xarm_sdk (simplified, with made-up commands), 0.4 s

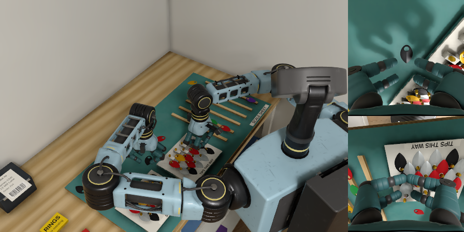R 400 57 50, -4 -2 -100, -36 93 0, 0, tips 19 -6 108, 19 7 108, -19 16 109, -19 -16 109. L 442 255 30, -3 2 -100, -58 -81 0, 28, tips 18 22 110, 19 -22 110, -19 -22 109, -19 22 109. Base. Camera -327 545 1023, 64 -34 -69, -48 -88 -2
right.set_servo_cartesian([399.5, 57.1, 50.5, -179.9, -2.6, -159.0])
right.set_gripper_position(0)
right.move_thumb(18.6, -5.9, 108.3)
right.move_index(18.6, 7.2, 108.3)
right.move_middle(-18.6, 16.3, 109.3)
right.move_ring(-18.6, -16.1, 109.3)
left.set_servo_cartesian([442.2, 255.0, 30.3, 180.0, 1.8, -35.8])
left.set_gripper_position(211)
left.move_thumb(18.5, 21.7, 109.5)
left.move_index(18.6, -22.3, 109.7)
left.move_middle(-18.6, -21.9, 109.4)
left.move_ring(-18.6, 21.8, 109.3)
base.move(0.0, 0.0, 0.0)

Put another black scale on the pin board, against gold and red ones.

right.set_servo_cartesian([406.9, 69.7, 42.3, -180.2, -2.1, -154.5])
right.move_thumb(18.6, -4.2, 107.5)
right.move_index(18.6, 5.8, 108.1)
right.move_middle(-18.6, 13.3, 107.9)
right.move_ring(-18.6, -13.2, 107.8)
left.set_servo_cartesian([442.2, 254.8, 30.3, 180.0, 1.8, -35.7])
left.set_gripper_position(213)
left.move_thumb(18.5, 22.5, 109.1)
left.move_index(18.6, -22.0, 109.6)
left.move_middle(-18.6, -22.0, 109.3)
left.move_ring(-18.6, 21.3, 108.8)
